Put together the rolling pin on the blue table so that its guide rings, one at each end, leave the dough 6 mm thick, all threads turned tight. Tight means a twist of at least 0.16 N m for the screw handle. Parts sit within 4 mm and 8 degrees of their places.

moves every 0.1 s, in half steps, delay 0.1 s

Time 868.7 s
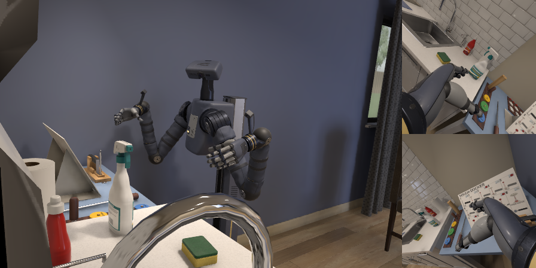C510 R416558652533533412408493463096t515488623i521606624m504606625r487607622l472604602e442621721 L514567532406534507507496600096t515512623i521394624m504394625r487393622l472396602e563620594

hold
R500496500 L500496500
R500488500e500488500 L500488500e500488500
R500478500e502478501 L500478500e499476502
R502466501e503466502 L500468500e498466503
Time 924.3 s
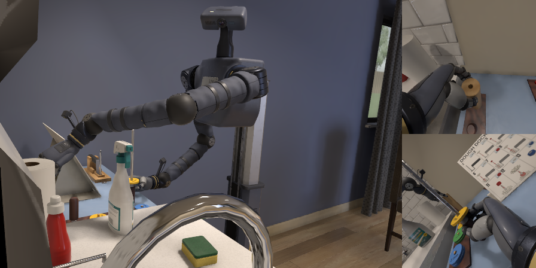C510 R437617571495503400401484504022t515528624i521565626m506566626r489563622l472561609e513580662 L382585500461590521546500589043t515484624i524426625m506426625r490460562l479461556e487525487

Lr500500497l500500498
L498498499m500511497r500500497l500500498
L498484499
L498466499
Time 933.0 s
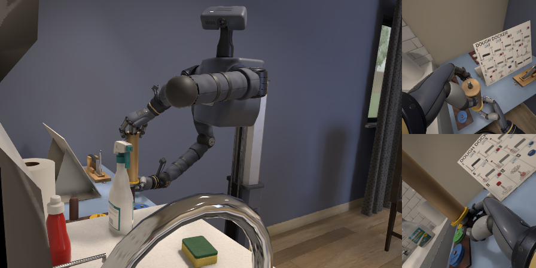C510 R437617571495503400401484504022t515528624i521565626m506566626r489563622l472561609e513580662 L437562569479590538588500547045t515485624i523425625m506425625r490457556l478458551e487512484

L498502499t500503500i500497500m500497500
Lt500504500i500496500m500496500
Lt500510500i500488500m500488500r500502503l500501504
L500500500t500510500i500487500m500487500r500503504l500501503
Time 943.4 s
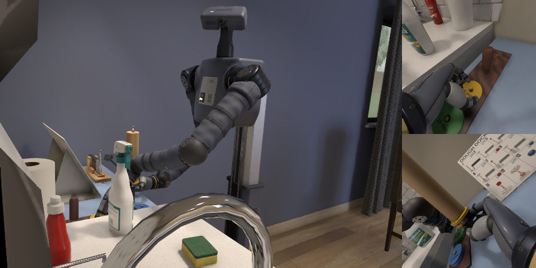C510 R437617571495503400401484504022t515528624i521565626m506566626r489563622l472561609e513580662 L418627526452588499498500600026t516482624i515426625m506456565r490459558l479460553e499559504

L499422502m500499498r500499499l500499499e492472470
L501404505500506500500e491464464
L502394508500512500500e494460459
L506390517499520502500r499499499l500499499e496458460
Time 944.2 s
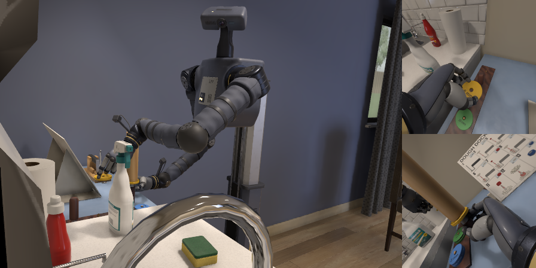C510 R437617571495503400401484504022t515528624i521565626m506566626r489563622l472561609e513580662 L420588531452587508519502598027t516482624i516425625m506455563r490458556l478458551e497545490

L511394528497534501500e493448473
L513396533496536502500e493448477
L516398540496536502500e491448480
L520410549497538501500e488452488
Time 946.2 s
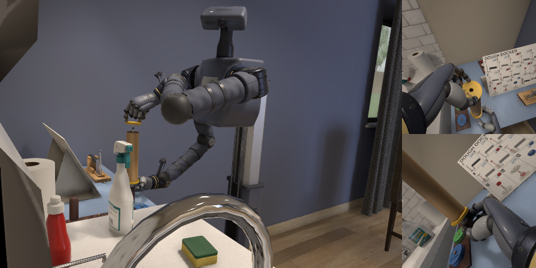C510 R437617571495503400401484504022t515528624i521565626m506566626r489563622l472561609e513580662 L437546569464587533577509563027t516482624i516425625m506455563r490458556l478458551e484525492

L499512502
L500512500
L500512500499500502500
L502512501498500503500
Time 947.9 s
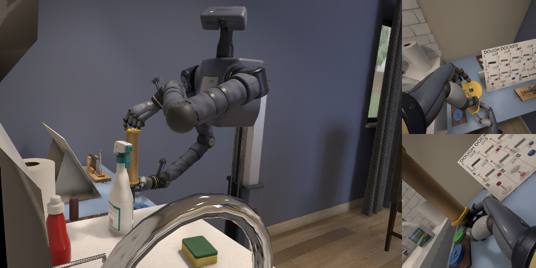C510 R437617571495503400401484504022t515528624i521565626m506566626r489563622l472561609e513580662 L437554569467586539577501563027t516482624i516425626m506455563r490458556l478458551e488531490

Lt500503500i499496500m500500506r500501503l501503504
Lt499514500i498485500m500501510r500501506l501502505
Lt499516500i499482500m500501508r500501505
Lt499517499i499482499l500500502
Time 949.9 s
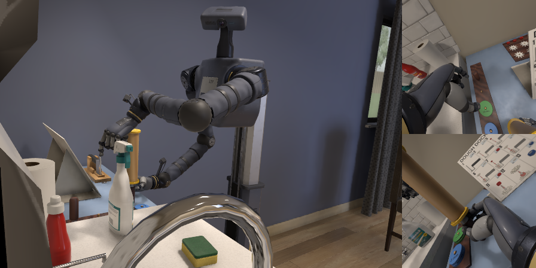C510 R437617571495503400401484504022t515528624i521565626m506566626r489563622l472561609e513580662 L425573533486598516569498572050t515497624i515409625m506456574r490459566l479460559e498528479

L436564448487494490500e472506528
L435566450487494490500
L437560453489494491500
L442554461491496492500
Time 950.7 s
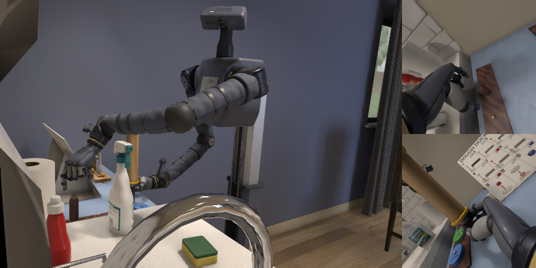C510 R437617571495503400401484504022t515528624i521565626m506566626r489563622l472561609e513580662 L401597513501600500563499577050t515497624i515409625m506456574r490459566l479460559e486532493

hold
hold
hold
Li500499500m500500501
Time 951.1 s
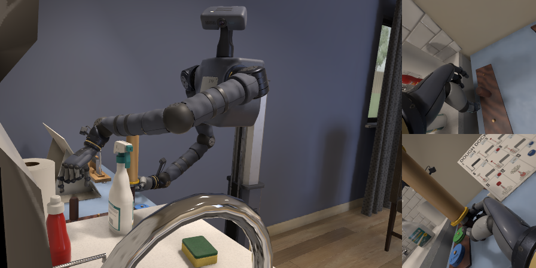C510 R437617571495503400401484504022t515528624i521565626m506566626r489563622l472561609e513580662 L400598513500600500563500578050t515497624i515409625m506456574r490459566l479460559e486532494

Lt500503501i502495501m499499512
Lt500509501i505490500m499491532
Lt500512499i506490499m499463546
Lt500511498i507491498m501441537
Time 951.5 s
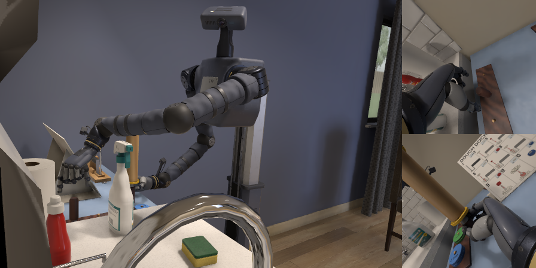C510 R437617571495503400401484504022t515528624i521565626m506566626r489563622l472561609e513580662 L400598513500600500563500578061t515504625i518402626m505454597r490459566l479460559e486532494

Lm501453519
Lm501472502
Lm501488500
Li500499500
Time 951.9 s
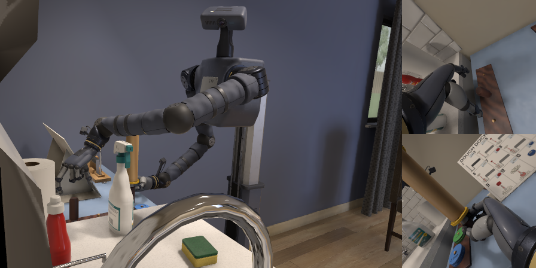C510 R437617571495503400401484504022t515528624i521565626m506566626r489563622l472561609e513580662 L400598513500600500563500578096t515512623i524395624m506399625r490459566l479460559e486532494

hold
hold
hold
L497520501t500489501i500506501m500506499
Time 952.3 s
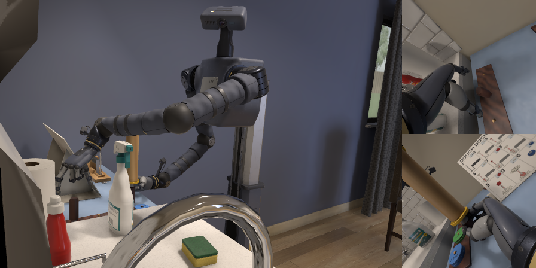C510 R437617571495503400401484504022t515528624i521565626m506566626r489563622l472561609e513580662 L400598513500600500563500578096t515512623i524394624m507393626r490459566l479460559e486532494

L495542501t500483501i500512501m500512499e496514514
L495550501i500514501m500512500e494516518
L495544501t500487500i500512500m500513500
L499536502t500493500i500512500m500513500
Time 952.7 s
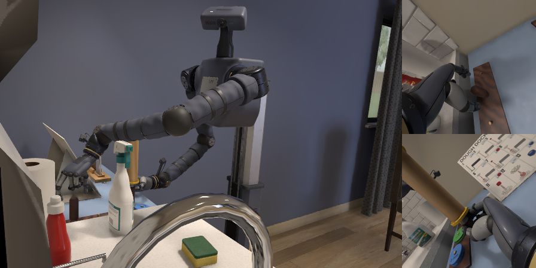C510 R437617571495503400401484504022t515528624i521565626m506566626r489563622l472561609e513580662 L400605513500600500563500578075t515496624i524407626m507405625r490459566l479460559e485535496

L500526500t500492500i500511500m500512500
L498518499i499500500m499500500
L500516500t500489500i500501500m500501500r500500499l500500499
Lt500500501i500501500m500501500r500501500l500501500
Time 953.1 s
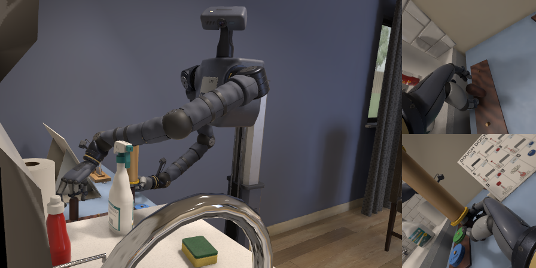C510 R437617571495503400401484504022t515528624i521565626m506566626r489563622l472561609e513580662 L400611513500600500563500578057t515488624i523416626m506415625r490459566l479460559e485538498

Lt500495500i500506500m500506500r500500499
Lt500502500i500503500m500503500r500500501l500500501
L498500499t500496500i500505500m500505500
Lt500497500i500505500m500505500
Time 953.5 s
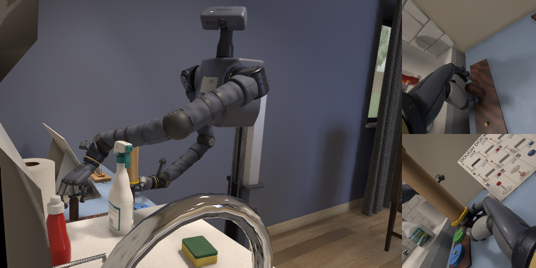C510 R437617571495503400401484504022t515528624i521565626m506566626r489563622l472561609e513580662 L400611513500600500563500578049t515484624i523420626m506419625r490460566l479461559e485538499

Lt500496500i500505500
Lt500496500i500505500m500505500
Lt500496500i500506500m500505500
Lt500496500i500506500
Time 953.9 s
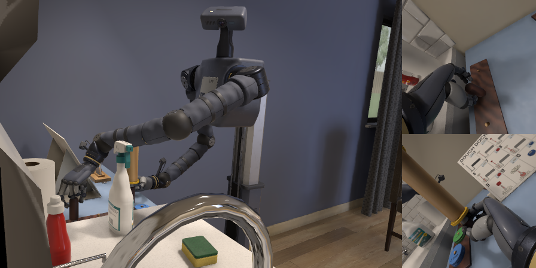C510 R437617571495503400401484504022t515528624i521565626m506566626r489563622l472561609e513580662 L400611513500600500563500578039t515480625i524426626m506425625r490459566l478461560e485538499

Lt500496500i500506500m500505500
Lt500496500i500506500m500504500
Lt500495500i500506500m500504500
Lt500495500i500506500m500505500
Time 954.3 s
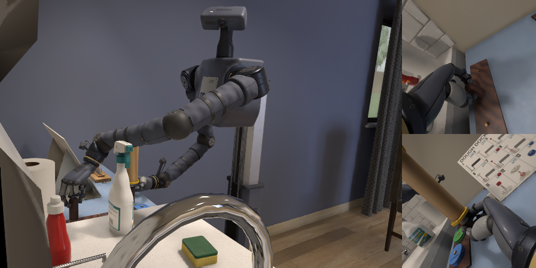C510 R437617571495503400401484504022t515528624i521565626m506566626r489563622l472561609e513580662 L400611513500600500563500578028t515475625i524434626m506431625r490459566l478461560e485538499

Lt500500499i500501499
Lm500505500
Lt500500499i500500499m500505500
Lt500498500i500501500m500500499
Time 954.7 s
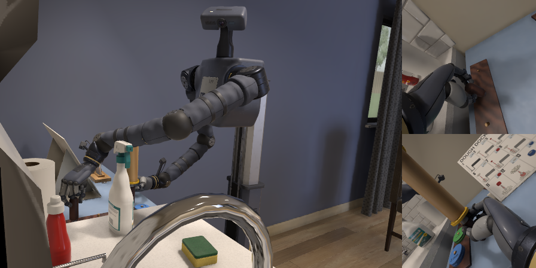C510 R437617571495503400401484504022t515528624i521565626m506566626r489563622l472561609e513580662 L400611513500600500563500578026t515476624i524435625m506435625r490459566l478461560e485538499

Lt500490499i499504500m500501499r500500499l501500499
Lt501484497i499507499m500504498r500500497l501500497
Lt501482495i499509497m500507497
Lt501489497i499507498m500506498r500500497
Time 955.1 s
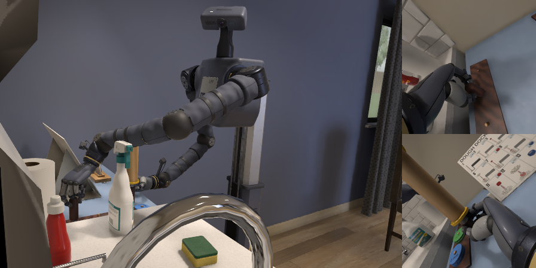C510 R437617571495503400401484504022t515528624i521565626m506566626r489563622l472561609e513580662 L400611513500600500563500578023t515473624i524435626m506435625r490459564l479461558e485538499

Lr500500497l501500498
Ll501500498
Lm500505498r500500497l500500498
Lr500500497l500500498
hold
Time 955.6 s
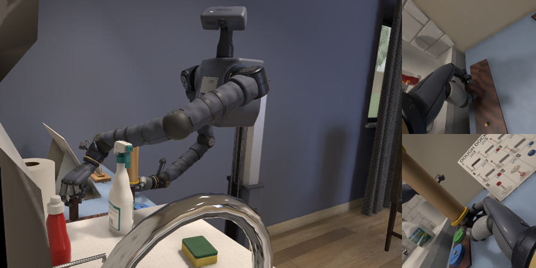C510 R437617571495503400401484504022t515528624i521565626m506566626r489563622l472561609e513580662 L400611513500600500563500578023t515474624i524435625m507436625r490460561l479461555e485538499

L500492500t502488497i499507498r500499497l500499498
L500476500t502487497l500499498
L498454499m499505498
L499434502r500499499l500499499
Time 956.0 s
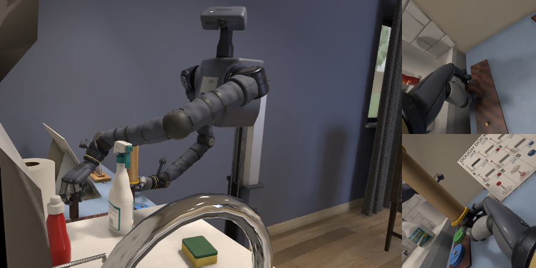C510 R437617571495503400401484504022t515528624i521565626m506566626r489563622l472561609e513580662 L400609513500600500563500578023t515474624i524435625m507436625r490459558l479460552e485537498

L503416507e499458474
L510402515500498500500t502486496i499508497r500499499l500499499e497450473
L516396524t502484496i499509497m500506498r499499499e497452477
L520398533501496498500e495456485
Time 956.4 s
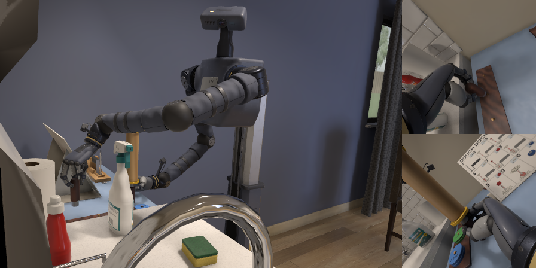C510 R437617571495503400401484504022t515528624i521565626m506566626r489563622l472561609e513580662 L401592515500600500563501578023t515473624i524435625m506436624r490458557l478459551e485529493

L524400538501496498500e491458492
L525400540501496498500e490460497
L525398540500496500500e487456502
L523398539500496500500e485454505
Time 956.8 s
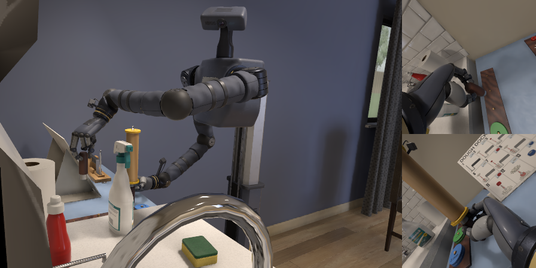C510 R437617571495503400401484504022t515528624i521565626m506566626r489563622l472561609e513580662 L406570522500600500561500579022t515473624i525435625m506436624r490458556l478458551e484521490

L525400540501496498500e480438509
L527402544501494498500e482416510
Re498494496 L532406552499494497500e483396518
L537416559499492497500e484390528
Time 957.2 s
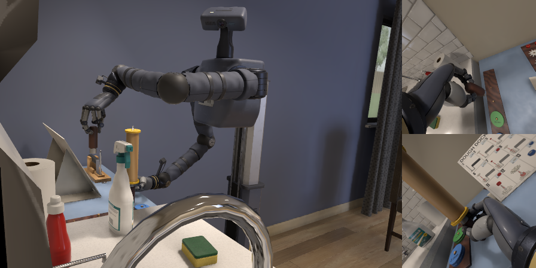C510 R437617571495503400401484504022t515528624i521565626m506566626r489563622l472561609e513580662 L412549531499600500558500581022t515473624i525435625m506436624r490458556l478458551e481507491

L544428568501490498500e487394537
R501512503 L548436575500490500500e491394546
L553448583501490498500e494396557
R501510503 L556460586501490498500e497402568
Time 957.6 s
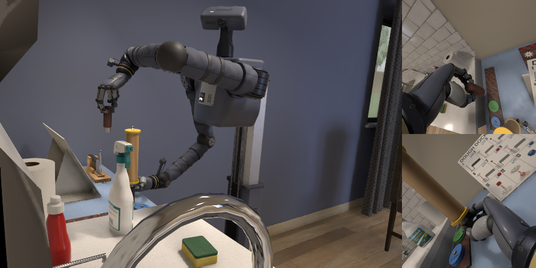C510 R437617571495503400401484504022t515528624i521565626m506566626r489563622l472561609e513580661 L421533545499600500553501585022t515473624i525435625m506436624r490458556l478458551e478485498

L552476582501492498500e500416570
L544494570501494498500e498448559
R502510501 L535506555e494474545
L523510539e494486534
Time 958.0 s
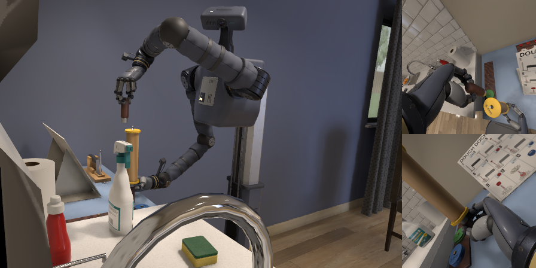C510 R437617571495503400401484504022t515528624i521565626m506566626r489563622l472561609e513580662 L432527562499600500548501588022t515473624i525435625m506436624r490458556l478458551e478468512

L517508526e495490527
R502512501 L512504519
L506502513i498510497
L501502505
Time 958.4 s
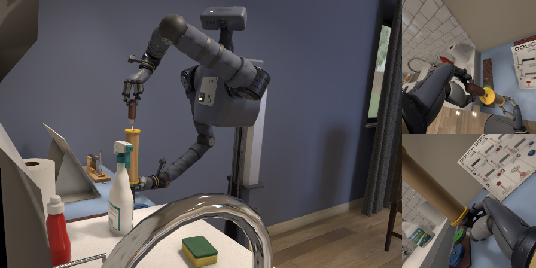C510 R437617571495503400401484504022t515528624i521565626m506566626r489563622l472561609e513580662 L437529569500600500547500588022t515473624i525435625m506436624r490458556l478458551e477465517

L500502500500498500500
hold
L498500499
L498502499
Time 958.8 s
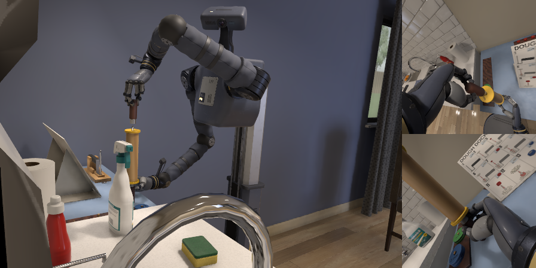C510 R437617571495503400401484504022t515528624i521565626m506566626r489563622l472561609e513580661 L437529569500600500547500588022t515473624i524435625m506436624r490458556l478458551e476466518

L498506499
L499510497
L499512497
L498512499
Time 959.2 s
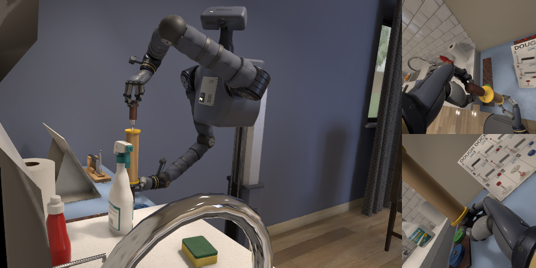C510 R437617571495503400401484504022t515528624i521565626m506566626r489563622l472561609e513580661 L437530569500600500547500588022t515473624i524435625m506436624r490458556l478458551e476466518

L497510501
L497510501498500499500
L496510502497500498500
L496512502497500498500
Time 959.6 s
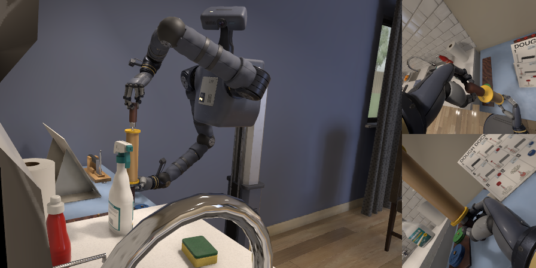C510 R437617571495503400401484504022t515528624i521565626m506566626r489563622l472561609e513580661 L437533569500600500547500588022t515473624i524435625m506436624r490458556l478458551e475467519

Rt499529488r501495498
hold
hold
Rr500496499
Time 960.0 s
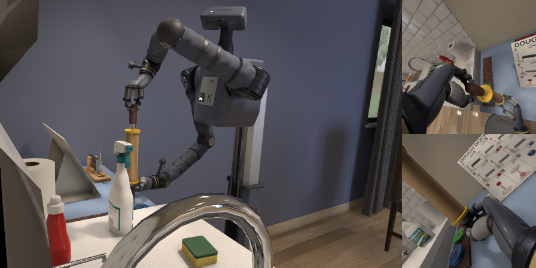C510 R437617571495503400401484504022t515529624i521565626m506566626r490563621l472561609e513580661 L437534570501600498547501588022t515473624i524435625m506436624r490458556l478458551e475468520

L498502499m501505499
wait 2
L498504499502512501500
L497504498503528502500t501486496m500504498
L498504496503562499500
L498504496501594498500e531502421
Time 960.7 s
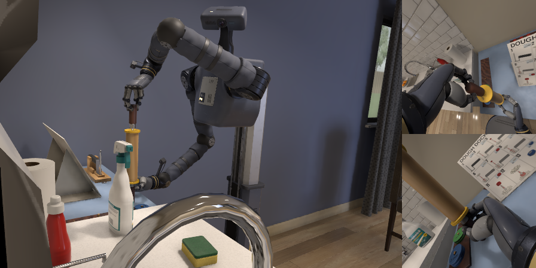C510 R437617571495503400401484504022t515529624i521565626m506566626r489563622l472561609e513580661 L437534570500600499555501584022t516473624i524435625m507437625r490458556l478458551e475468517

L499504497501612498500m500503499
L501504498501614498500t501487497
L498504499500614500500m500503500e548536403
L497504501500610500500
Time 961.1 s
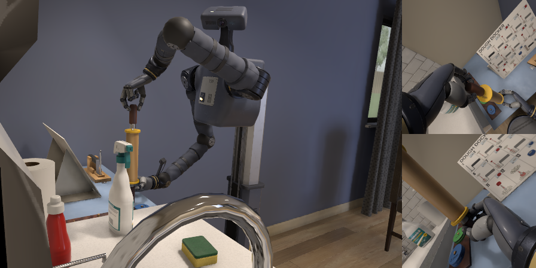C510 R437617571495503400401484504022t515529624i521565626m506566626r489563622l472561609e513580661 L437534570501600499597499525023t515473624i524436625m507436624r490458556l478458551e483471499

L498504499500600500500e547514437
L498504499503590499500e543486463
L498504499503584499500
L496504500503580499500
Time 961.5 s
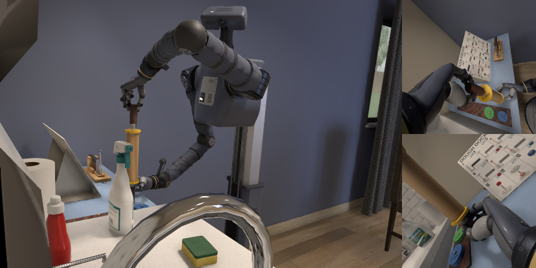C510 R437617571495503400401484504022t515529624i521565626m506566626r489563622l472561609e513580661 L437534570500600499588499453023t515474624i524436625m507436625r490458556l478458551e492473486

L494504499501578498500
L497504498500580500500
L498504499500588500500
L500504500501594498500e460564525
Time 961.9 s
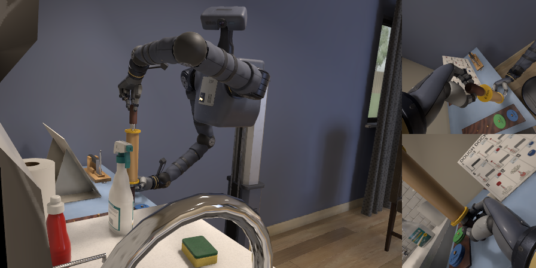C510 R437617571495503400401484504022t515529624i521565626m506566626r489563622l472561609e513580661 L437534570500600499548499412023t515474624i524436625m507436625r490458556l478458551e491484483

R501510503 L497504501501602498500
L497504501501610498500
L499504502499614497500e439526580
L501504503498616499500
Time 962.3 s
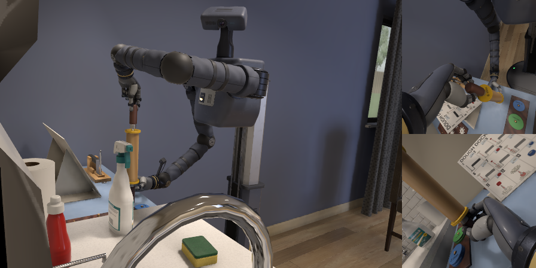C510 R437617571495503400401484504022t515529624i521565626m506566626r489564622l472561609e513580662 L437534570500600500467500405023t515474624i524436625m507436625r490458556l478458551e478497495

L501504503498616499500e447492597
L500504500499612497500t500489497i498507498e456460597
L498504499498578499500t500495499i499503499m500501499e476456567
Lt500501500i500499500m500499500
